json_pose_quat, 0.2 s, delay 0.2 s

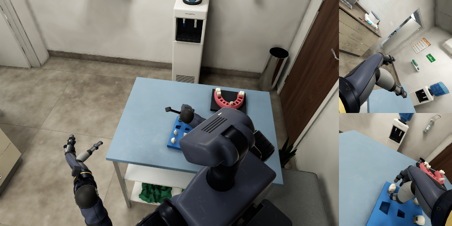R 568 -338 908, 27 0 -96, 55 -82 16, 20, tips 15 22 124, 15 71 125, 7 44 74, -10 41 66, -21 39 60. L 510 217 1228, 58 -81 -5, -81 -58 5, 96, tips 15 12 123, 21 -106 124, 4 -106 125, -13 -107 122, -28 -104 102. Base. Camera -101 321 1997, 50 -43 -75, -64 -77 1
{"right": {"position": [0.568, -0.338, 0.908], "rotation": [0.042, 0.945, 0.298, 0.129], "gripper": 0.020, "thumb": [0.015, 0.022, 0.124], "index": [0.015, 0.071, 0.125], "middle": [0.007, 0.044, 0.074], "ring": [-0.010, 0.041, 0.066], "little": [-0.021, 0.039, 0.060]}, "left": {"position": [0.510, 0.217, 1.228], "rotation": [0.331, 0.652, -0.316, 0.605], "gripper": 0.096, "thumb": [0.015, 0.012, 0.123], "index": [0.021, -0.106, 0.124], "middle": [0.004, -0.106, 0.125], "ring": [-0.013, -0.107, 0.122], "little": [-0.028, -0.104, 0.102]}, "base": [0.000, 0.000, 0.000]}

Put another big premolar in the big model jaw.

{"right": {"position": [0.567, -0.338, 0.898], "rotation": [0.042, 0.945, 0.298, 0.131], "gripper": 0.013, "thumb": [0.015, 0.027, 0.124], "index": [0.015, 0.065, 0.125], "middle": [0.006, 0.044, 0.075], "ring": [-0.010, 0.040, 0.066]}}
